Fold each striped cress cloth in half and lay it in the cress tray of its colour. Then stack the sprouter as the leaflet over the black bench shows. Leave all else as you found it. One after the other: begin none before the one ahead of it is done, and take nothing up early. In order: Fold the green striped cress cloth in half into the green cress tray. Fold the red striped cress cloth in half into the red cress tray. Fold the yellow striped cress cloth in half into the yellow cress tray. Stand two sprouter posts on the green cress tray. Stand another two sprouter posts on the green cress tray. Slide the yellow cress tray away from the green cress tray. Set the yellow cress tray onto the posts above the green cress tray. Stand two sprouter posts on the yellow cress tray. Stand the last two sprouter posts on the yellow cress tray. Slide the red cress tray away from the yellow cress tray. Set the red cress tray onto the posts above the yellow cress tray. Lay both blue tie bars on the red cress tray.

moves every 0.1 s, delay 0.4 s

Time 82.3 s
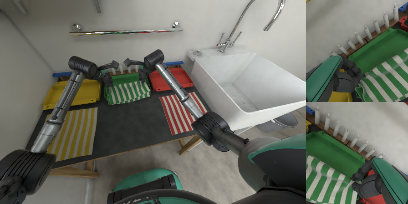C552 R492607372491600498476500597001t514539623i525549625m506561623r490543556l478541551e557589290 L447605360508600503523501403000t517448620i524445625m506450621r490457556l478458551e423588258 E486542

R495508515e498489510 L497509514
R496508515e496490509 L497508515e498491509
R497508515 L496508515e495488509
R496509514 L495509514e498489509
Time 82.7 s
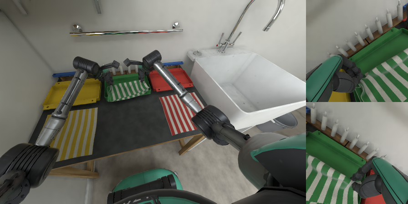C552 R491611378491600498476500597001t514539623i525549625m506561623r490543556l478541551e557585294 L445609366508600503523501403000t517448620i524445625m506450621r490457556l478458551e425586261 E486542

R496509514 L496510514e503492509
R496509513 L497509513e506493509
R496509512 L497509512
R497507511 L497507511
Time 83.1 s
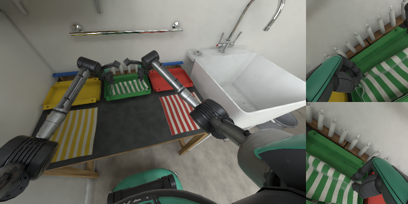C552 R489615385491600498476500597001t514539623i525549625m506561623r490543556l478541551e555581298 L444612372508600503523501403000t517448620i524445625m506450621r490457556l478458551e425582265 E486542

R498507508 L498507508
R499503505 L499503505
R500501502
L500499500
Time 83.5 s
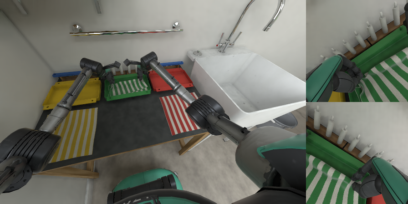C552 R488618390491600498476500597001t514539623i525549625m506561623r490543556l478541551e550578300 L443616378508600503523501403000t517448620i524445625m506450621r490457556l478458551e427579269 E486542

hold
hold
hold
R499502502 L499502502
R498504505 L499504505
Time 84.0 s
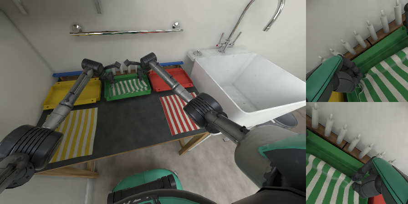C552 R488620392491600498477500597001t514539623i525549625m506561623r490543556l478541551e548576301 L442618380508600503523501403000t517448620i524445625m506450621r490457556l478458551e429578271 E486542

R497505507 L499505507
R498505508 L498506508
R499506508 L498506507
R499505506 L499505506
R499502503 L499502504
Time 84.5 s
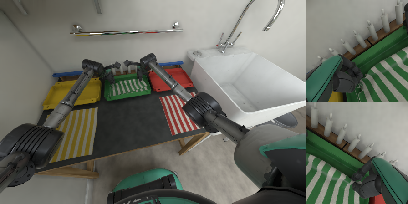C552 R487621393491600498477500597001t514539623i525549625m506561623r490543556l478541551e547576301 L442619381508600503523501403000t517448620i524445625m506450621r490457556l478458551e429577271 E486542

Rt502510497
R500502501
hold
hold
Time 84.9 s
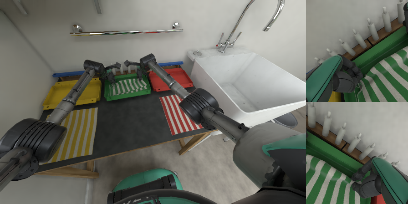C552 R486623396491600498477499597000t514539623i525549625m506558622r490543556l478541551e544573302 L441621384508600503523501403000t517448620i524445625m506450621r490457556l478458551e432575274 E486542

hold
hold
L500501501
hold
Li496515494
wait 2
Rt502508498i497494498r500500501 Lt501486492i497513494m499505497l500500501
R500501500t502501499i499505501m500504502r500499502l500499501 L500500500t500500499i498505497m500498501r500501502l500500503
Rt502494501i499509500m501505503r500498505l501498505 L500500499t499516504i499495500m500488504r500501505l501502506
R501501499t502491501i500510500m501505503r500498508l501498508 Lt499522506i500492501m501485505r500502505l501502507
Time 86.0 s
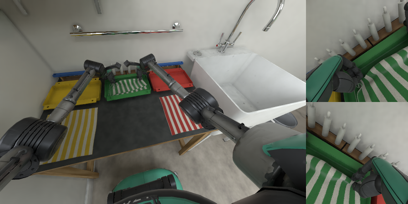C552 R486623396491600499477499597000t514539623i525549625m506558622r490543556l478541551e543572302 L441621385508600504523502403000t517448620i524445625m506451621r490457556l478458551e432574275 E486542

Ri500513499m501506502r500499507 Lt499520505
R500500499i500509500m500506502 L500499500t499511502i500496500r500500502l501501503
Ri500504500r500500502 Lm500496501r500500502
R500499500t500499500i500501500m500505501 L500499500t500502500m500496501r500500502
R500497500 L500496500t500502500i500499500m500495500r500500502
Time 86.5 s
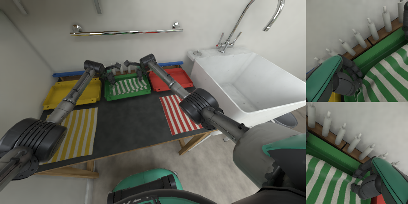C552 R487623396491600499477499597011t515533624i524557625m506561625r490540563l479539557e543573302 L441621384508600503523501403008t516463624i524439625m506441624r490458561l478460557e432575274 E486542

R501493500i500501500m500504501 L500493500i500499500m500495500r500500502
R501490500 L500490500
R501489499m500499500 L500489499m500499500r500501501
R500488499m500497499 L500488499m500502500r500501501
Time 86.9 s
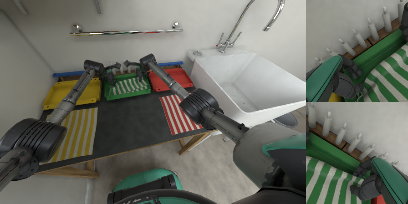C552 R486623396491600499477499597019t515530624i524564625m506564625r490540566l479539559e544573302 L441621384508600504523502403017t515469624i524437625m506437625r490459564l479461559e432575274 E486542

R500488499 L500488500
R499489500 L500489500
R500491499t500497500i500503500m500502500 L500490499t500504500i500496500m500497500
R502490493t500492500i500507500m500507500 L501491494t500508500i500492500m500493500
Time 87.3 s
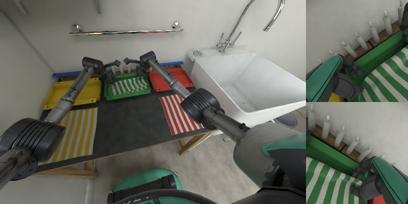C552 R487619396491600499477499597021t515530624i524564625m506567626r490540566l479539559e545573302 L441617384508600504523502403021t515470624i524436625m506433625r490459565l479461559e431574274 E486542

R504489487 L503490488
R506488482 L505488483t500504500
R506486479 L505486480
R506485477 L505485479
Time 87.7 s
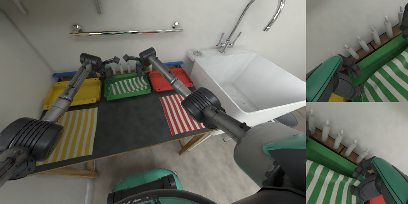C552 R487615395491600498477499597023t515528624i524566625m506566625r490540566l479539559e545572303 L441613383508600504523502403024t515473624i524434625m506433625r490460566l479461559e430574274 E486542

R506486477 L505485479
R506487480 L505487482
R505489484 L504490485
R502494491 L502493491
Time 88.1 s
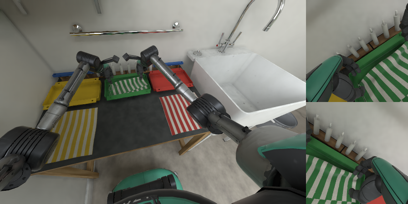C552 R488610388491600499477499597034t515522624i524571625m506572625r490540566l479539559e551577300 L443608377508600504523502403035t515478624i524428625m506428625r490460566l479461559e427578270 E486542

hold
R500500499
hold
hold
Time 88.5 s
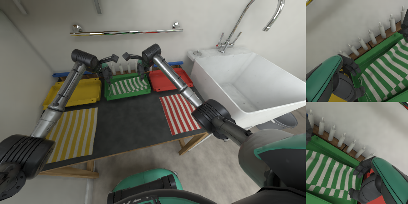C552 R490605380491600499477499597034t515522624i524571625m506572625r490540566l479539559e556581298 L445603370508600504523502403035t515478624i524428625m506428625r490460566l479461559e424581266 E486542

hold
hold
L500499499
hold
hold
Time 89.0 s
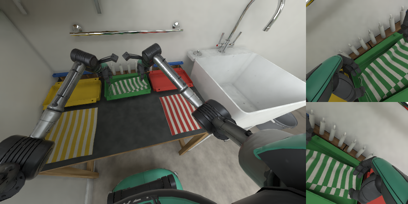C552 R490605380491600498476500597034t515522624i524571625m506572625r490540566l479539559e557581298 L445603369508600504523502403035t515478624i524428625m506428625r490460566l479461559e423581265 E486542

hold
R501504503t500505500i500495500m500494500
R503509507i500490500m500490500
R505513510t500505500i500495500m500495500
R505515512t500504500i500495500m500495500 L501499500
R505516512t500504500
R504516511t500504500
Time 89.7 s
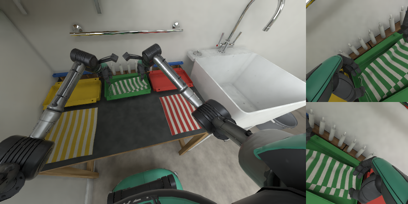C552 R491606381491600498476500597029t515524624i524569625m506568625r490540566l479539559e557581298 L445603369508600504523502403035t515478624i524428625m506428625r490460566l479461559e423581265 E486542

R503515508t500503499i500498499m500498499
R502514506t500507498i499496499m500496498r500500498l500500499
R501513503t500501500i500499500m500499500r500501500l500500501
R501512502t500504500i500498500m500499500r500500499l500500499
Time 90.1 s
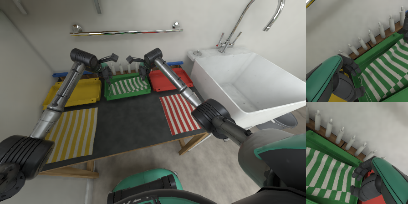C552 R493612385491600498476500597017t515529624i524562626m506562626r490540566l479539559e556581298 L445603369508600504523502403035t515478624i524428625m506428625r490460566l479461559e423581265 E486542

R501512501t500506498i500497499m500498499r500500497l500500498
R500511501t500498500i500502500m500502500r500500501l500500501
R500510500t500496501r500500502l500500501
R500508500m500503501r500500502
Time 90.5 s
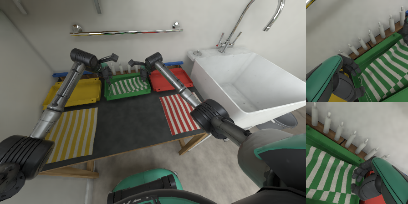C552 R494618388491600498476500597011t515534624i523560625m506559625r490540565l479539559e555581298 L445603369508600504523502403035t515478624i524428625m506428625r490460566l479461559e423581265 E486542

R500506500
R500504500
hold
hold
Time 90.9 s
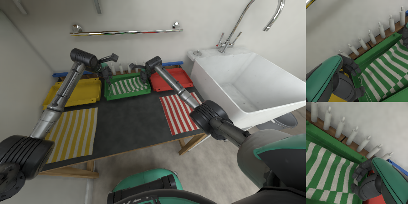C552 R494622388491600498476500597013t515533624i524561625m506561625r490540566l479539559e554582297 L445603369508600504523502403035t515478624i524428625m506428625r490460566l479461559e423581265 E486542

R500501500
hold
R500501498t499500500m500501501
R500501497e504500500
R500501495 L500500500
R500501494
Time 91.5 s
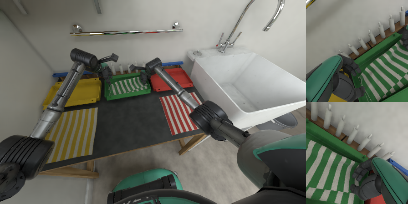C552 R494624388491600498476499597014t515532624i524561625m506561625r490540566l478539559e554582297 L445603369508600504523502403035t515478624i524428625m506428625r490460566l479461559e423581265 E486542

R500502493
R500502494m500500501
R500501493t500499501
R500502493
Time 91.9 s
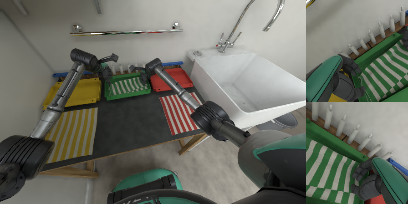C552 R494624387491600499477499597014t515533624i524561625m506562625r490540566l478539559e555582297 L445603369508600504523502403035t515478624i524428625m506428625r490460566l479461559e423581265 E486542

R499502493
R499502494t501500500
R500502494t501499500
R500502495
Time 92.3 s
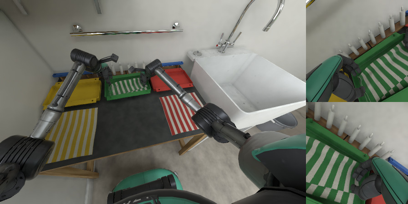C552 R494624385491600499476499597014t514532625i524561625m506561625r490540566l478539559e557584296 L445603369508600504523502403035t515478624i524428625m506428625r490460566l479461559e423581265 E486542

Rm500501500
hold
hold
R500493499 L500499498t500503500i500497500m500497500
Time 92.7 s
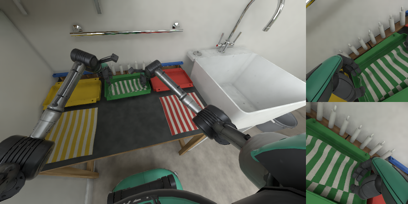C552 R493624382491600499476499597013t515533625i524561625m506561625r490540566l478539559e558585295 L445603369508600504523502403035t515478624i524428625m506428625r490460566l479461559e423581265 E486542

R500484499m500502501 L501498496t500509500i500491500m500491500
R500475500m500501501 L501498493t500514500i500487500m500486500
R501473499t500497500i500503501m500502500 L502497491t500517500i500484500m500484500
R501475498t500492499i500508500m500507499 L503498488t500515500i500486500m500486500
R501480495t500487499i500513500m500513499 L504499485t500509500
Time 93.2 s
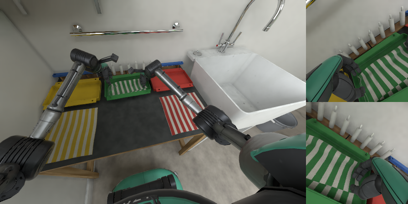C552 R493622382491600498476500597014t515532625i524561625m506562625r490540566l478539559e558585294 L445602368508600504523502403038t515480624i524426625m506426625r490460566l479461559e423581265 E486542

R502483489t500484500i500516500m500516500 L504500483e492506490
R503485482t500482500i500517500m500517500 L505500480
R504487474t500482500i500517500m500517500 L506500477
R505489468t500485500i500514500m500514500 L506499476
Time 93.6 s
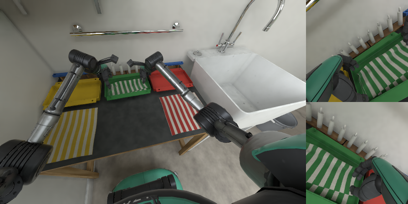C552 R493613381491600498476499597025t515527624i524567625m506567625r490540566l478539559e559583296 L446602365508600504523502403076t515499624i524408625m506408625r490460566l479461559e422583263 E486542

R506491464t500491500 L506499475
R506494463e518509488 L506499475
R505497465 L505500477
R504499470 L504500481
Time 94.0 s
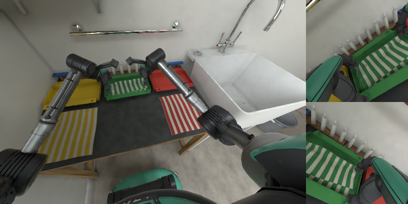C552 R494607373491600499476499597068t515505624i524589626m506589625r490540566l478539559e562585294 L448602356508600504523502403080t515501624i524406625m506406625r490460566l479461559e419586258 E486542

R503500482 L503500489
hold
hold
hold
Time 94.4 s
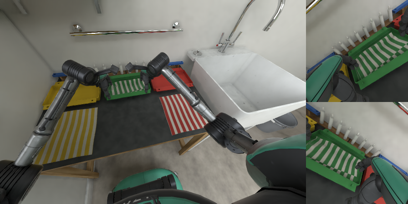C552 R497604359491600499476499597080t515499624i524594626m506594625r490540566l478539559e569589289 L450602346508600504523502403080t515501624i524406625m506406625r490460566l479461559e417589252 E486542

hold
R500496500 L500496499
R500487500501500500500e492494494 L500488499e508493498
R500478500e488486489 L500478500501500500500e515486496
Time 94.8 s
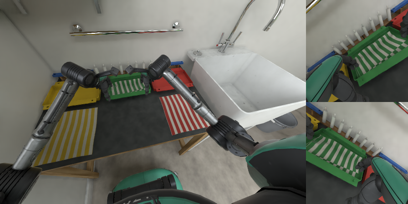C552 R497604356491600498476500597080t515499624i524594626m506594625r490540566l478539559e571590287 L450602345508600504523502403080t515501624i524406625m506406625r490460566l479461559e416590250 E486542

R500473499e486479487 L501472500e517479495
R501477498e488479488 L501476498e516480495
R501481499e489481488 L500482499e515481495
R500490500499500499500e490487489 L500490500499500500500e514487495
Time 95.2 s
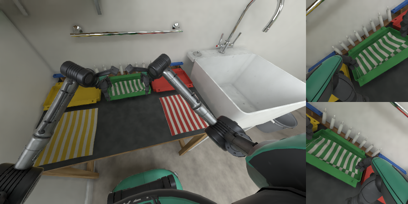C552 R497603357491600499476499597080t515499624i524594626m506594625r490540566l478539559e570592287 L450601345508600504523502403080t515501624i524406625m506406625r490460566l479461559e417592250 E486542

R500499501e491495492 L499498501e511495497
L500502500
hold
R500498500
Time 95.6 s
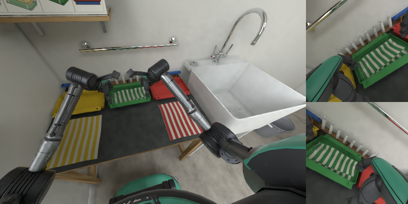C549 R496605362491600499476499597080t515499624i524594626m506594625r490540566l478539559e563595288 L449603350508600504523502403080t515501624i524406625m506406625r490460566l479461559e422595254 E486542

hold
hold
B500494498
B502482496
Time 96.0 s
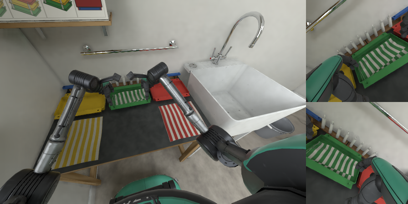C549 R495607362492600498476500597080t515499624i524594626m506594625r490540566l478539559e561596286 L449605351508600504523502403080t515501624i524406625m506406625r490460566l479461559e425595253 E486542

B505467493
B507454491
B508444489
B509439488
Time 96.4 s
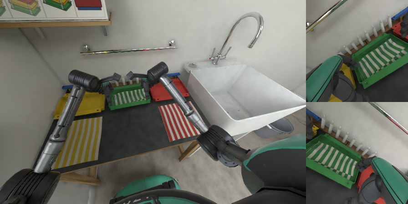C548 R496607362492600498476500597080t515499624i524594626m506594625r490540566l478539559e561596286 L449604351509600504523502403080t515501624i524406625m506406625r490460566l479461559e425595253 E486542

B509438487
B509442487
B508449489
B506460492
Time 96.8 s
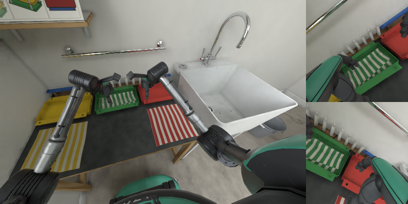C549 R495607362492600498476500597080t515499624i524594626m506594625r490540566l478539559e558596285 L449604351508600504523502403080t515501624i524406625m506406625r490460566l479461559e422595251 E486542

B504473495
hold
hold
hold
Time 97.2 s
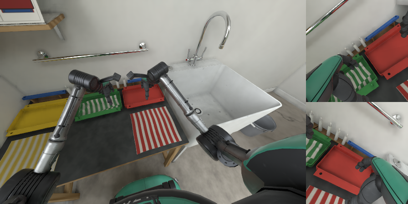C549 R495607362491600498476500597080t515499624i524594626m506594625r490540566l478539559e558596285 L448604351508600504523502403080t515501624i524406625m506406625r490460566l479461559e422595252 E486542

hold
hold
hold
L500500500
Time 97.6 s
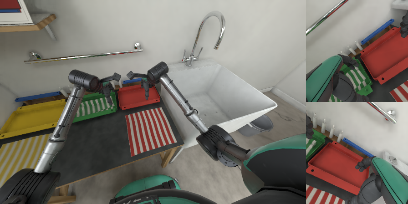C549 R495607362492600498476500597080t515499624i524594626m506594625r490540566l478539559e561596286 L449604351508600504523502403080t515501624i524406625m506406625r490460566l479461559e425595253 E486542

hold
hold
hold
R502500499 L502500499
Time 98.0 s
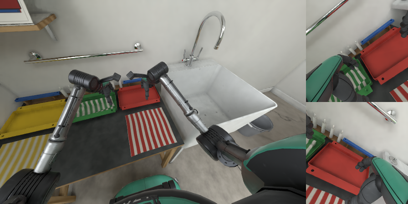C549 R495607362491600498476500597080t515499624i524594626m506594625r490540566l478539559e560596286 L449604351508600504523502403080t515501624i524406625m506406625r490460566l479461559e424595253 E486542

R509503493 L509503492
R517507486 L518507483500499500500
R524511480500499500500 L525511476
R528513477 L529513473500499500500
